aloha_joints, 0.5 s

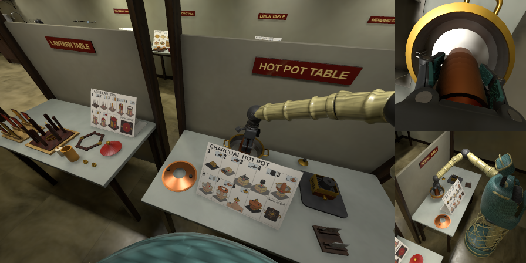R joints 107 21 47 86 -68 -56 -36, 822 -77 131, -1 0 -100, 100 -1 -1, 74. Torso joints 757. Base. Camera 131 25 812, 71 21 -67, 29 -96 0
[1.860, 0.360, 0.819, 1.509, -1.195, -0.978, -0.637, 0.66, 0.757, 0.000, 0.000, 0.000]

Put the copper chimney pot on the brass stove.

[1.975, 0.570, 0.784, 1.654, -1.216, -1.015, -0.711, 0.55, 0.757, 0.000, 0.000, 0.000]
